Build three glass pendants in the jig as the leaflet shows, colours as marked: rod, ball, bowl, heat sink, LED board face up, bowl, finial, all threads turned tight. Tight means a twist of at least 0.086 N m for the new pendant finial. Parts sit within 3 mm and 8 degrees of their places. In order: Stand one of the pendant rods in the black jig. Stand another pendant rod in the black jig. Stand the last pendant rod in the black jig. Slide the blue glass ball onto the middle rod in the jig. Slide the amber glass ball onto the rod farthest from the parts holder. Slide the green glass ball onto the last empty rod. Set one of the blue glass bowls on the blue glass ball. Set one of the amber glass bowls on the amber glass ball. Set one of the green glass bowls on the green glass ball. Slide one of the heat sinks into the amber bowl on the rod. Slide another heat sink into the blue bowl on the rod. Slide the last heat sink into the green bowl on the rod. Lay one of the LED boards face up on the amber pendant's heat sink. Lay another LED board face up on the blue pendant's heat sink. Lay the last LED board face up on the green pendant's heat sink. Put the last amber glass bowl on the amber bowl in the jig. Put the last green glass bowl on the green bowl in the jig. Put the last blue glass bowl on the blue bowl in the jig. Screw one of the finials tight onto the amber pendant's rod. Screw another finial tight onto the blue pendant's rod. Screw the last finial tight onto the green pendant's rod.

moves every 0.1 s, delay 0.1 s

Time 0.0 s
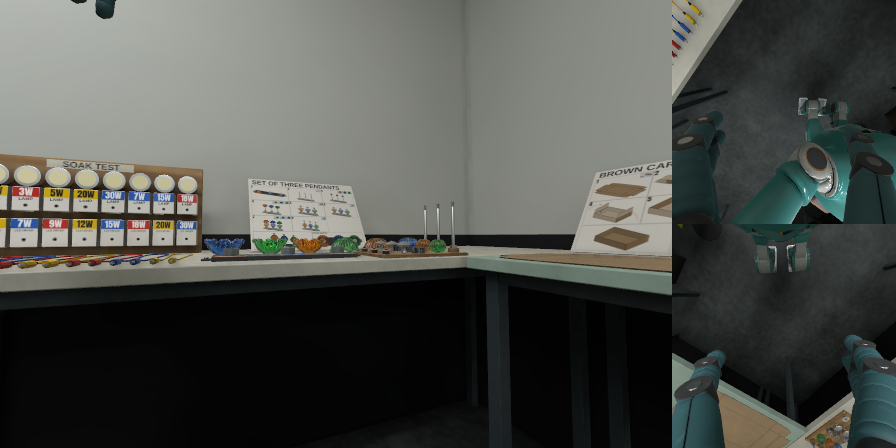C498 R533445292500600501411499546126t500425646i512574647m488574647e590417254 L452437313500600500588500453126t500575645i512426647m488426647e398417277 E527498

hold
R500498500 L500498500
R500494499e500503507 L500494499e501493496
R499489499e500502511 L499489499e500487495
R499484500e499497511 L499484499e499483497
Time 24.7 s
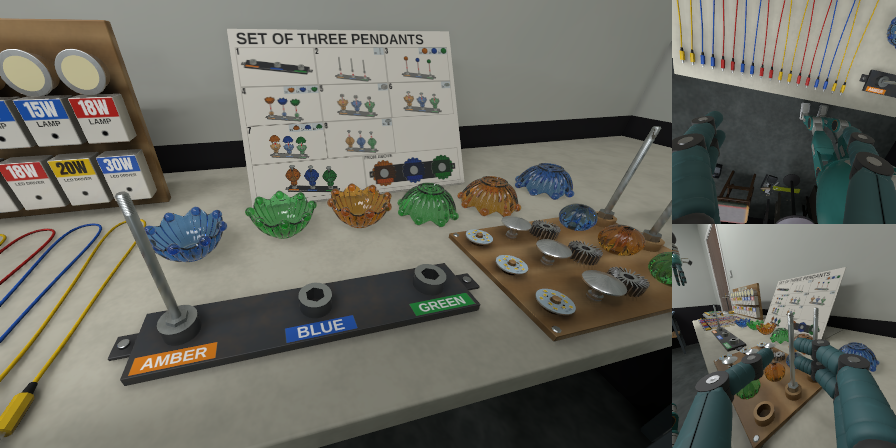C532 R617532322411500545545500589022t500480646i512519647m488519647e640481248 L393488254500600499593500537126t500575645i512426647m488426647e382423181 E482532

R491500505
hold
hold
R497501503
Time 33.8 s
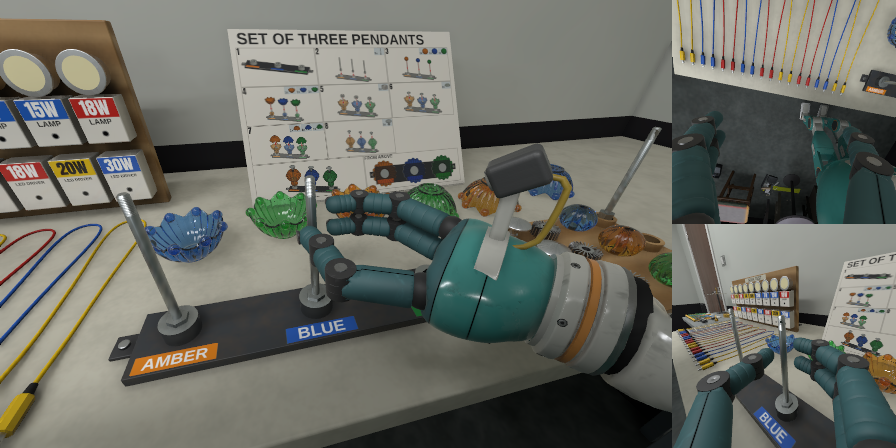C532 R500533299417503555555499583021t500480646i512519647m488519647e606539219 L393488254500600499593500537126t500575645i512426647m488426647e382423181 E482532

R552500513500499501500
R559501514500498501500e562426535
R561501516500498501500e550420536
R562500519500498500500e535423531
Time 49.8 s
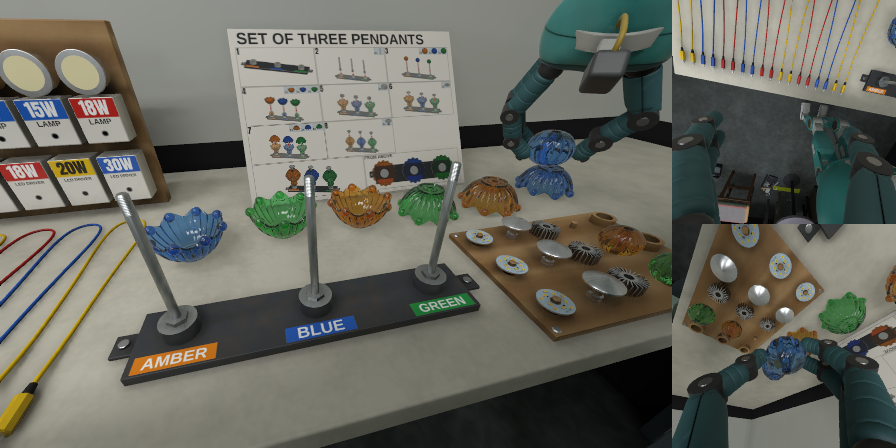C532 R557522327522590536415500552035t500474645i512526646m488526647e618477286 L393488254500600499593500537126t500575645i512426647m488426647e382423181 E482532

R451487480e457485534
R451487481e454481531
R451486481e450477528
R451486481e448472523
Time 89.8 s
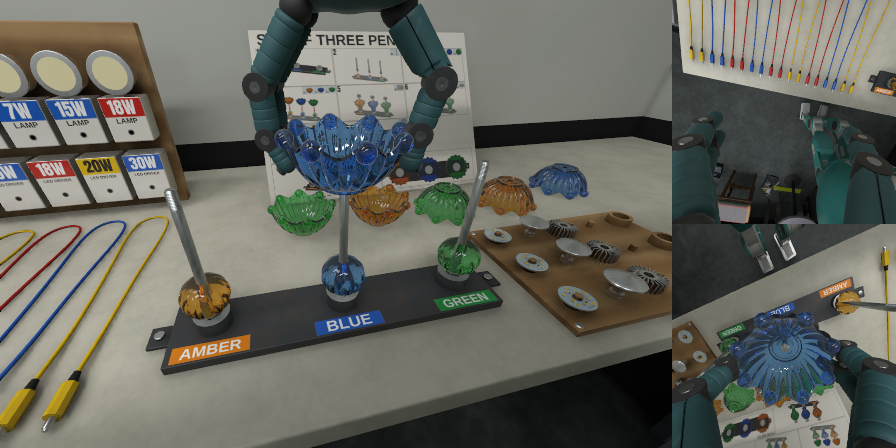C532 R501518305500600500401500511077t500451646i512545646m488545646e575448308 L393488254500600499593500537126t500575645i512426647m488426647e382423181 E482532

R500535499
R500536499e496517503
R500530500e497514502
R500520500e498510502
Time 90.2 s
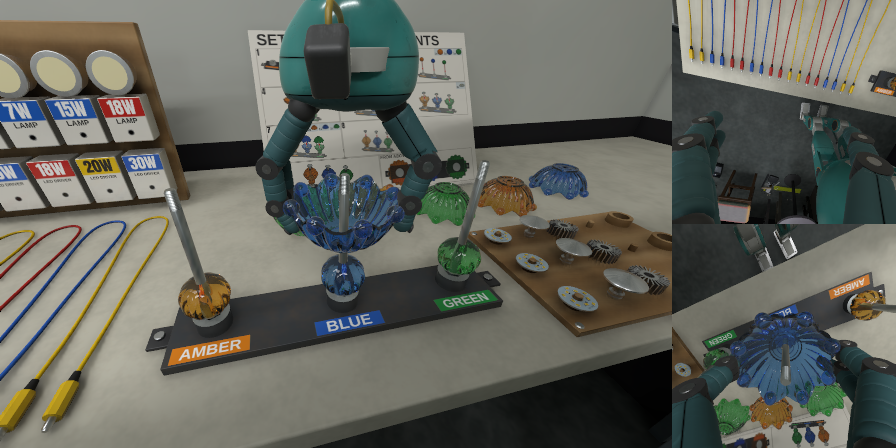C532 R501532304501600500401501511077t500451646i512545646m488545646e573455309 L393488254500600499593500537126t500575645i512426647m488426647e382423181 E482532

R500514500e499508501
R500506500e500503501
hold
hold
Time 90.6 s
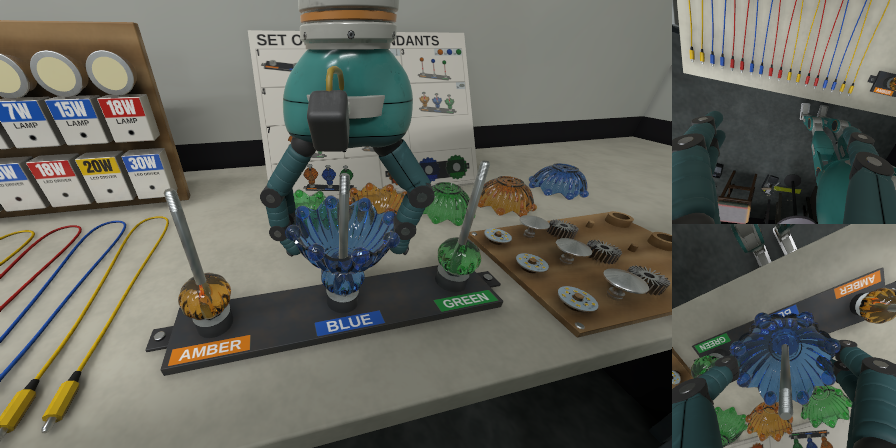C532 R501537305500600500401500511077t500451646i512545646m488545646e572458310 L393488254500600499593500537126t500575645i512426647m488426647e382423180 E482532

R500499500
Rt500509500i500491500m500491500
Rt500503500i500497500m500497500
Rt500499500i500501500m500501500
Rt500498500i500502500m500502500
Rt500498500i500503500m500503500
Rt500497500i500504500m500504500
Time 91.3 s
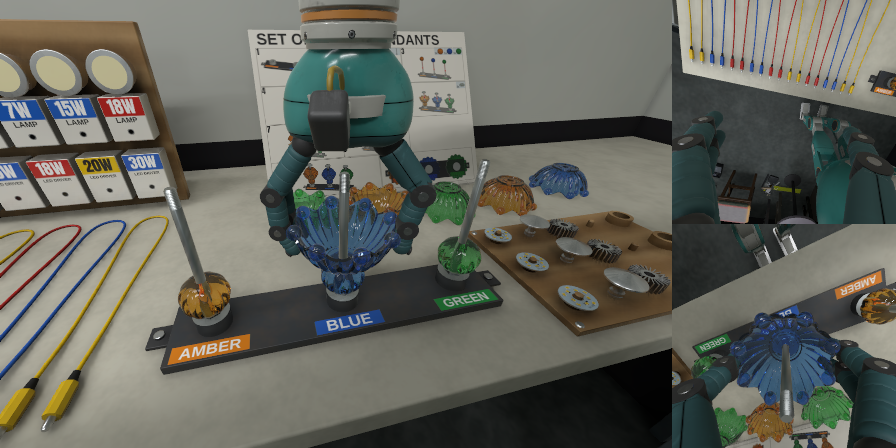C532 R501537304500600500401500511082t500448645i512547646m488547646e572458310 L393488254500600499593500537126t500575645i512426647m488426647e382423181 E482532

Rt500489500i500514500m500515500
Rt500487500i500514500m500515500
Rt500492500m500511500
Ri500504500m500504500
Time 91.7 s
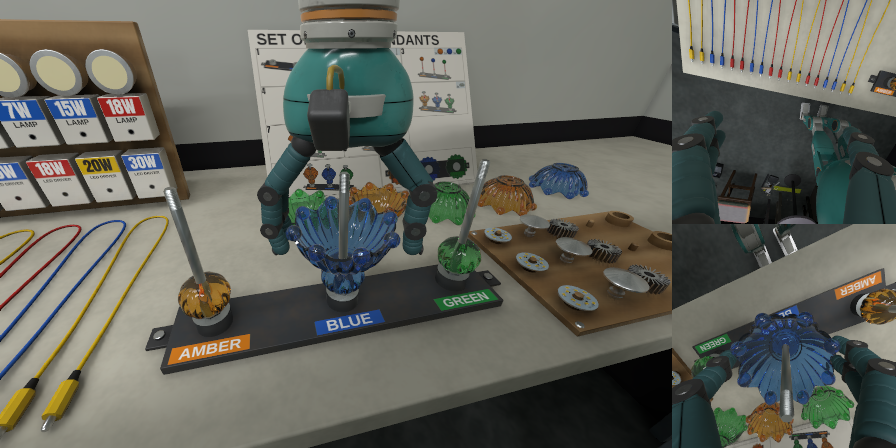C532 R501537304500600500401500511106t500437646i512560647m488560647e572458310 L393488254500600499593500537126t500575645i512426647m488426647e382423181 E482532

hold
Rt500501500
hold
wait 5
R500490501
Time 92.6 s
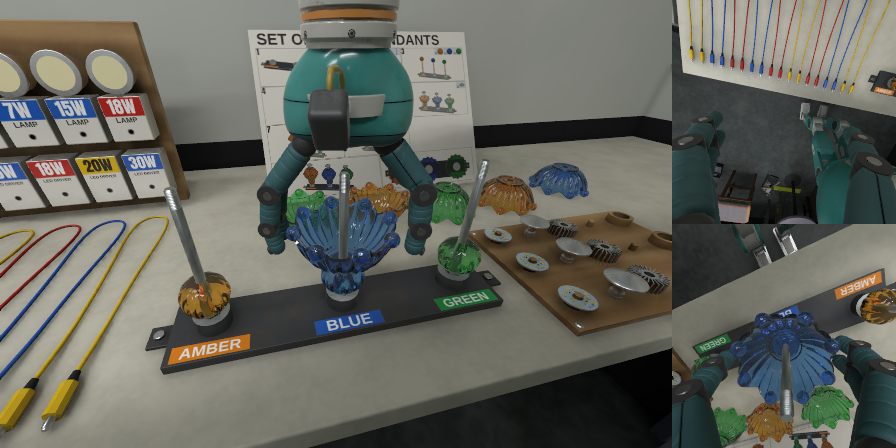C532 R501537304500600500401500511108t500437646i512562647m488562647e572458310 L393488254500600499593500537126t500575645i512426647m488426647e382423181 E482532

R501479504500502500500
R506474518500509500500
R511478533500517500500
R514494546500524500500
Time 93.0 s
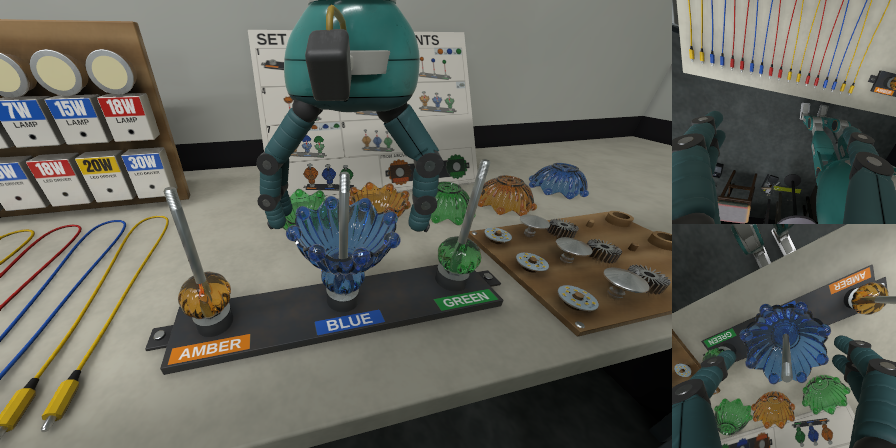C532 R502530308500600500401500517108t500437646i512562647m488562647e575454309 L393488254500600499593500537126t500575645i512426647m488426647e382423181 E482532

R517512552500528500500
R518522556500530500500e504511500
R518523555500529500500
R516521552501527500500
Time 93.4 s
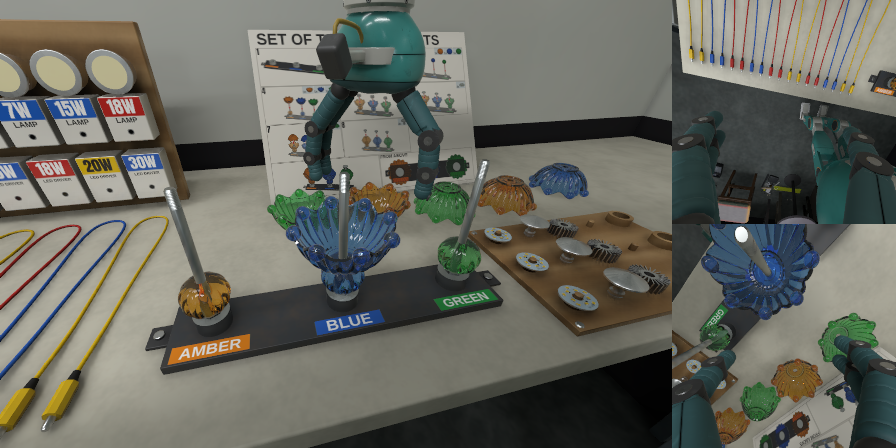C532 R509532329500600499416500554108t500437646i512562647m488562647e579456308 L393488254500600499593500537126t500575645i512426647m488426647e382423181 E482532

R516521546501525499500
R511518533501518500500
R506515518501510500500
R502508507
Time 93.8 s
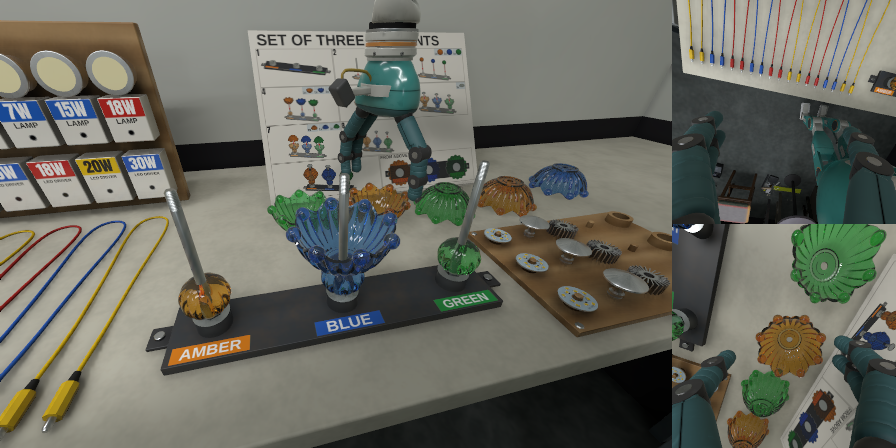C532 R516541348500600499440501580108t500437646i512562647m488562647e576463309 L393488254500600499593500537126t500575645i512426647m488426647e382423181 E482532

R500502502
hold
R500500500500500500500
R500501500
R499506499
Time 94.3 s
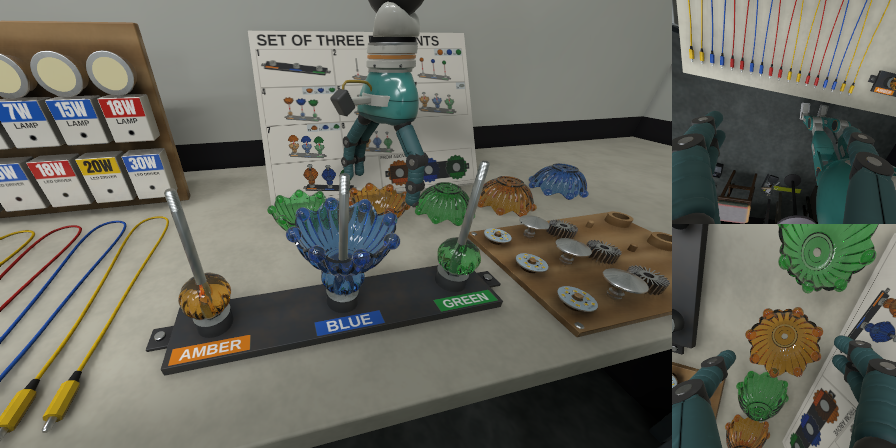C532 R516543350500600500442500582108t500437646i512562647m488562647e575464309 L393488254500600499593500537126t500575645i512426647m488426647e382423181 E482532

R499513499
R500517500
R500518500
R499517499
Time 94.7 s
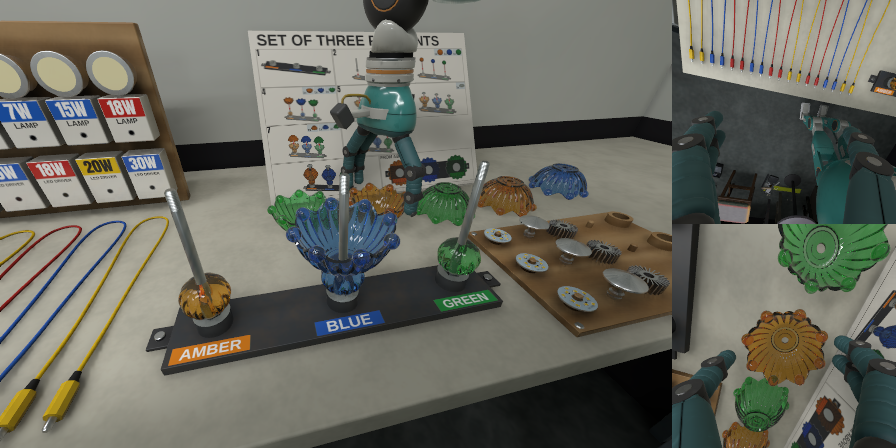C532 R516547350500600500442500582108t500437646i512562647m488562647e575467310 L393488254500600499593500537126t500575645i512426647m488426647e382423181 E482532

R500514499e497504501
R500508500
hold
hold
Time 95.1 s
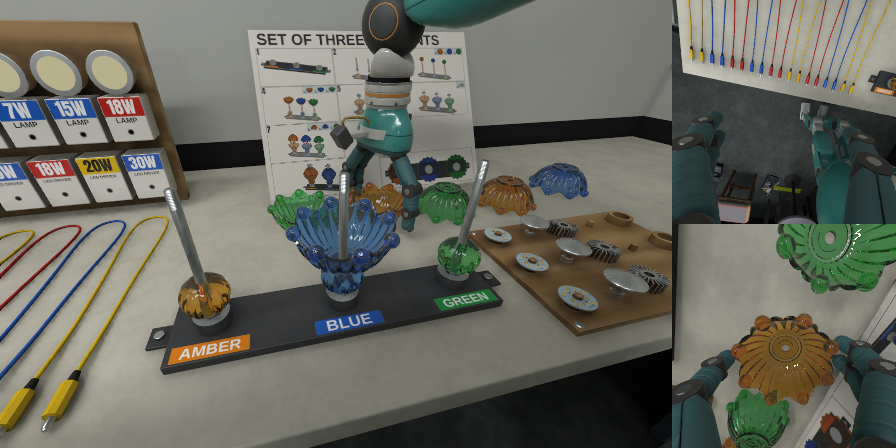C532 R516553350500600500442500582108t500437646i512562647m488562647e573469310 L393488254500600499593500537126t500575645i512426647m488426647e382423181 E482532

hold
Rt500504500i500496500m500496500
R501500501t500512500i500488500m500488500
Ri500488500m500488500
Rt500508500i500488500m500488500
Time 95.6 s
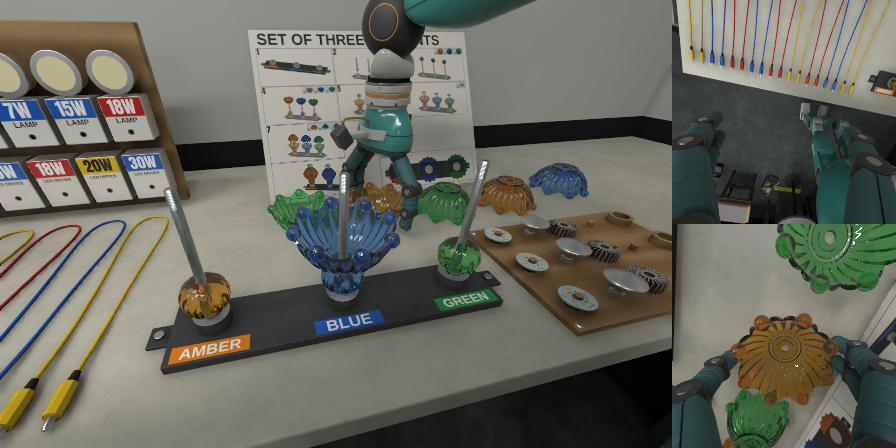C532 R516553350500600500442500582094t500444646i512555647m488555647e574469310 L393488254500600499593500537126t500575645i512426647m488426647e382423181 E482532

Rt500504500i500488500m500488500
Rt500504500i500488500m500488500
Rt500500501i500501500m500495500
Ri500499500m500499500
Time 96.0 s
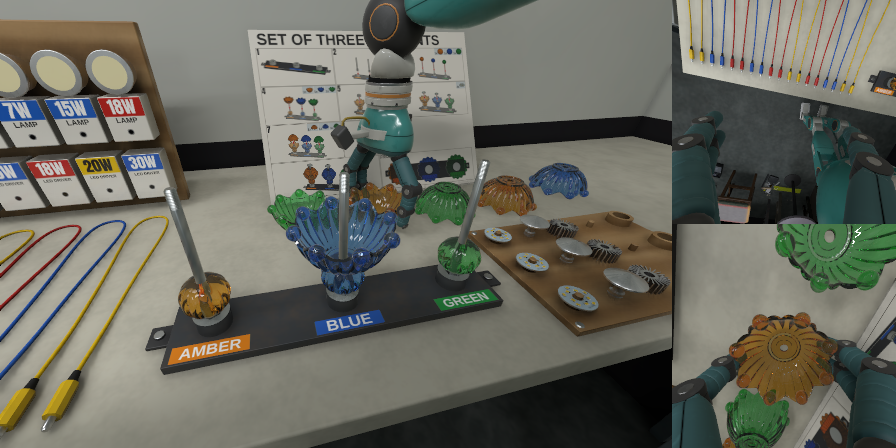C532 R516553350500600500442500582079t500448646i512544647m488544647e574469310 L393488254500600499593500537126t500575645i512426647m488426647e382423181 E482532

Rt500508501i500495500m500496500
R500500500t500513500i500490500m500492500
hold
Rt500515499i500487499m500487499
Ri500486499m500486499
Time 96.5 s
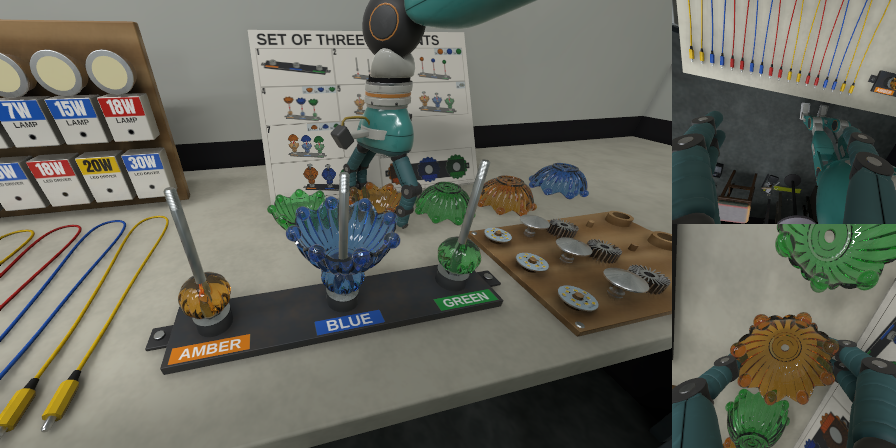C532 R516553350500600500442500582079t500449646i512545647m488545647e574469310 L393488254500600499593500537126t500575645i512426647m488426647e382423181 E482532

hold
hold
R500499500
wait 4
R500498500
R500490500
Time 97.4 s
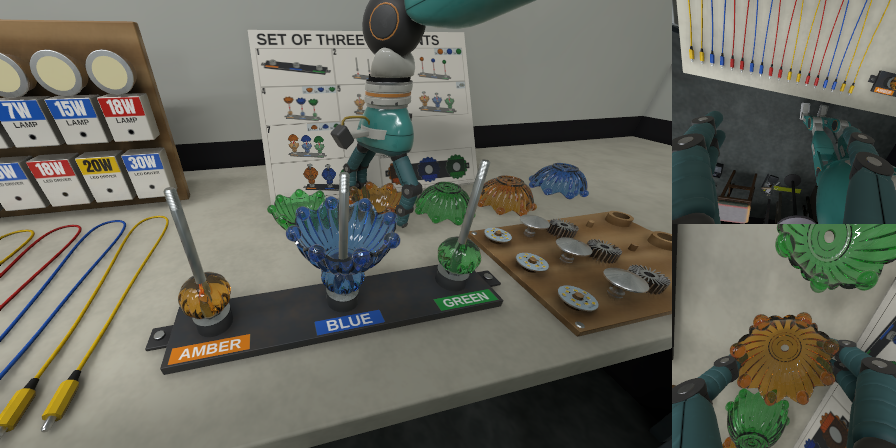C532 R516553350500600500442500582078t500449645i512545646m488544646e574469310 L393488254500600499593500537126t500575645i512426647m488426647e382423181 E482532

R499479498
R494466494500497500500
R488458487500494500500
R480460478500491500500
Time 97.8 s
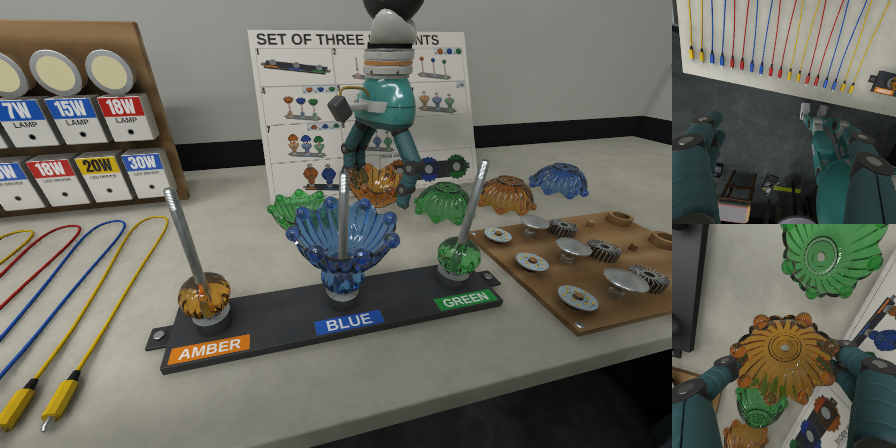C532 R514542348500600500440500580078t500449645i512545646m488544646e575465310 L393488254500600499593500537126t500575645i512426647m488426647e382423181 E482532

R474468470500488500500e492480500
R469475465499485500500e487483500
R467479463499484500500e483487501
R467481462500484500500e480490501
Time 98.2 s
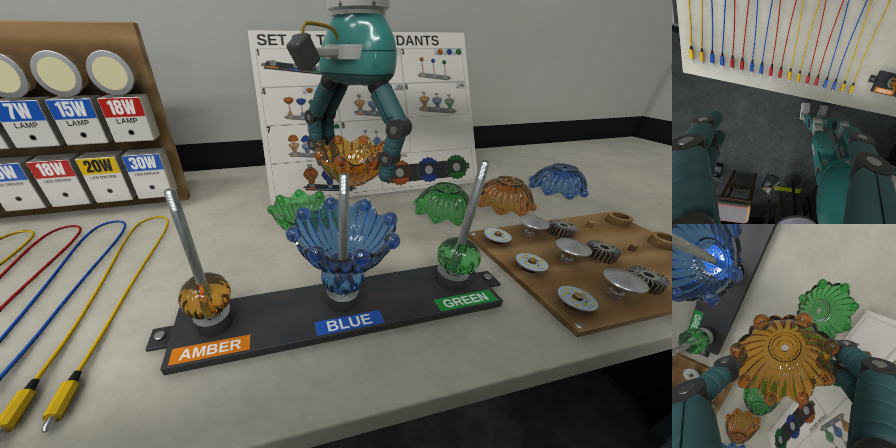C532 R503529335500600500426500567078t500449645i512544646m488544646e572457310 L393488254500600499593500537126t500575645i512426647m488426647e382423181 E482532

R467481462500484500500e478490501
R467480462500484500500e476489500
R467482462499484500500e473491499
R467480463499484500500e471490498
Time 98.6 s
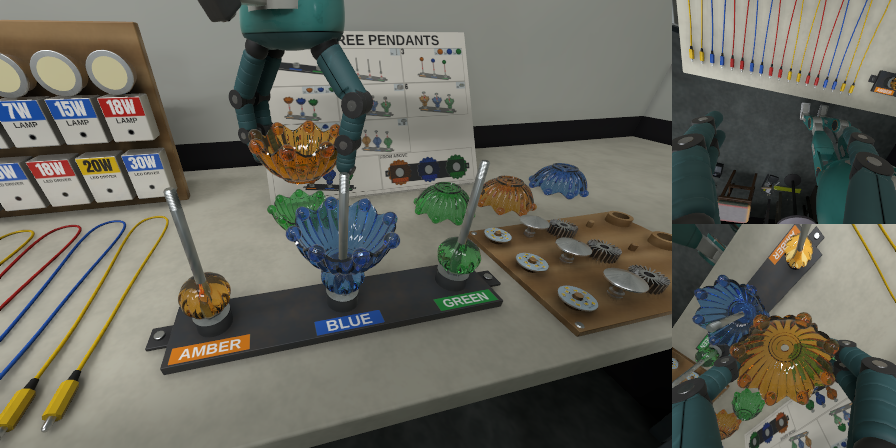C532 R489521319500600500412500547078t500449645i512544646m488544646e563452310 L393488254500600499593500537126t500575645i512426647m488426647e382423181 E482532

R467481463500484500500e470490497
R468483463500484500500e469491496
R470483466500485500500e470491494
R478490475499489500500e477495495
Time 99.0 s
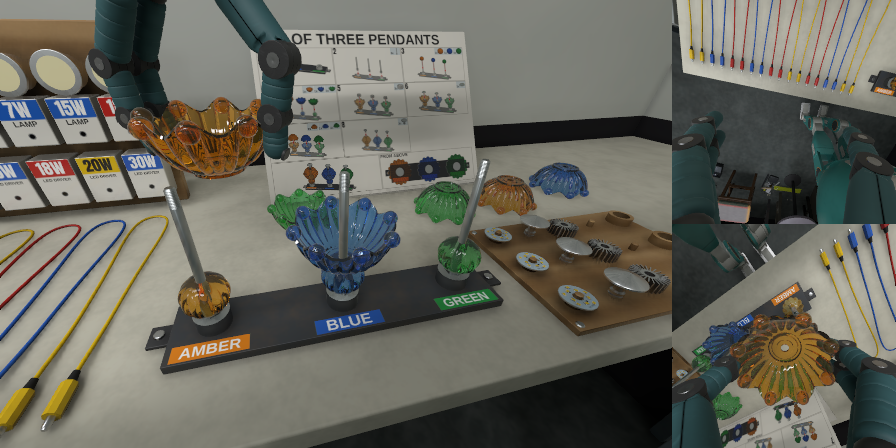C532 R474513303500600500403500525078t500449645i512544646m488544646e550447309 L393488254500600499593500537126t500575645i512426647m488426647e382423181 E482532

R487499485499494501500
R494502494
hold
R500500500500500500500
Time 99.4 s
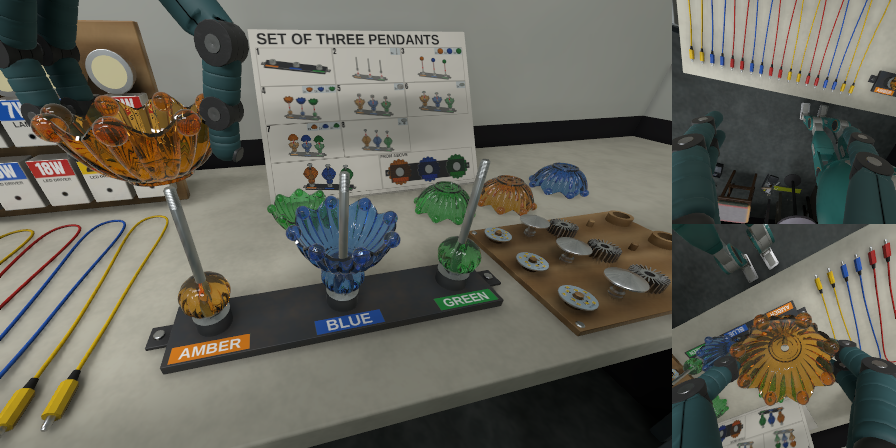C532 R469512297500600500401500517078t500449645i512544646m488544646e543446307 L393488254500600499593500537126t500575645i512426647m488426647e382423181 E482532

hold
R500500500500499500500
R500503500500497500500
R501505500500495500500
R501505500
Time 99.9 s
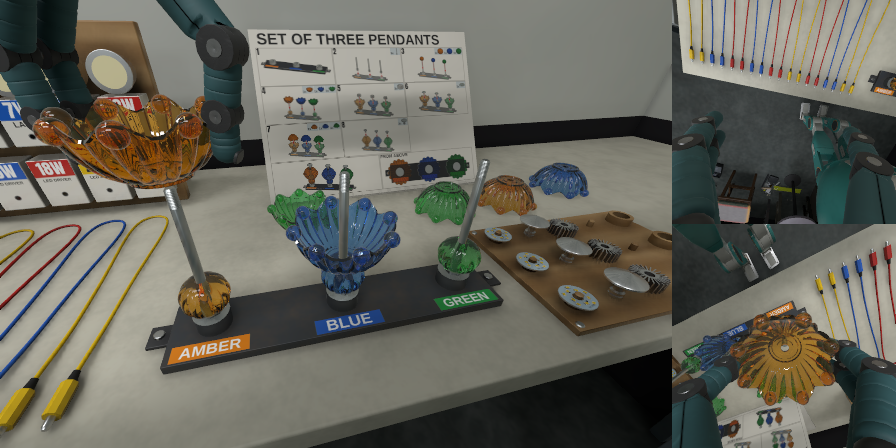C532 R469512297500600500401500514078t500449645i512544646m488544646e543447307 L393488254500600499593500537126t500575645i512426647m488426647e382423181 E482532

R500503500
R500504500
R500507500500501500500
R500510500500506500500
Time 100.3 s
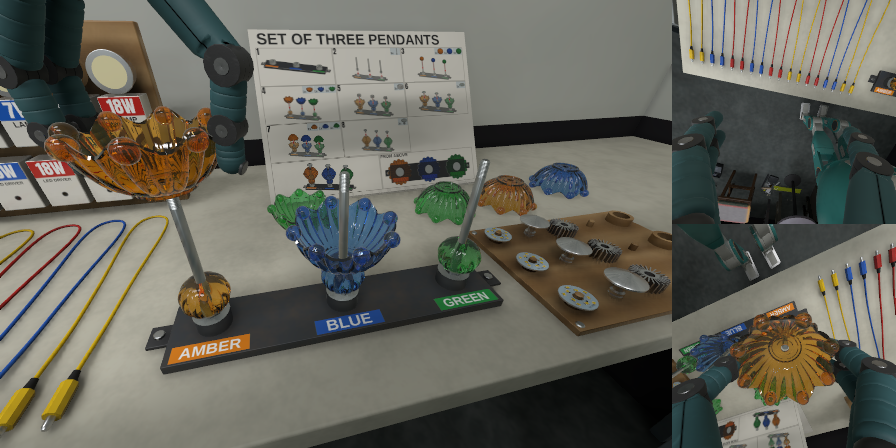C532 R469514297500600500401500512078t500449645i512544646m488544646e543448308 L393488254500600499593500537126t500575645i512426647m488426647e382423181 E482532

R500512500500513500500
R500518499500521500500
R500524499500528500500
R500527500500531500500e497510500
